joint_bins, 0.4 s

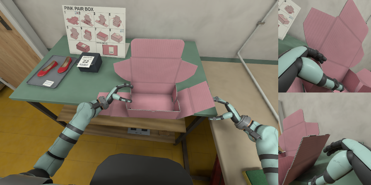R joints -5 33 9 94 142 -68 -14, 397 -286 915, 10 94 -33, 91 4 41, 72, tips 13 -3 104, 18 81 106, 4 81 105. L joints 3 23 -15 105 111 -36 10, 430 85 941, 4 -99 -11, -99 -2 -16, 64, tips 18 -1 106, 18 -77 106, 6 -79 105. Torso joints 288. Base. Head 6 50. Camera 107 6 1407, 58 6 -81, 10 -100 -1

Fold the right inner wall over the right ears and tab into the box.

150 119 130 125 144 87 84 225 128 128 128 128 128 128 128 128 128 128 128 128 128 128 128 128 211 128 128 128 128 128 128 128 128 128 128 128 128 128 128 128
